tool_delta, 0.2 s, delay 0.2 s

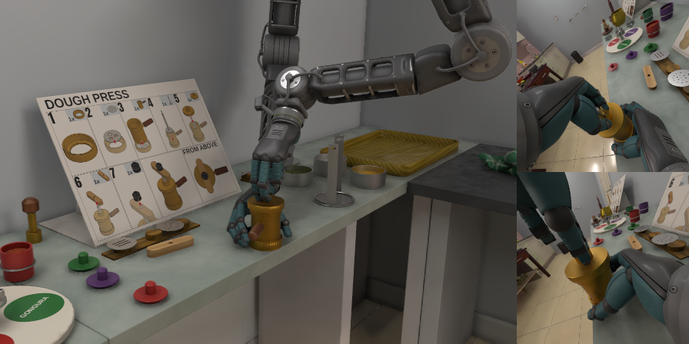R 18 434 1044, 36 58 -73, -90 0 -44, 80, tips 15 -1 124, 24 94 125, 7 94 125, -10 40 66. L 18 345 1045, -2 100 -2, 40 3 91, 16, tips 16 -31 124, 23 -63 126, 5 -62 125, -10 -43 56. Base. Camera 1215, 0 28 96, 100 -1 0

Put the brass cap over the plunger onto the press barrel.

R500500500500500500476t500513500i500488500m500487500r500500500 L500500501500500500485t500476491i498516495m501510496r500500500 B500500500
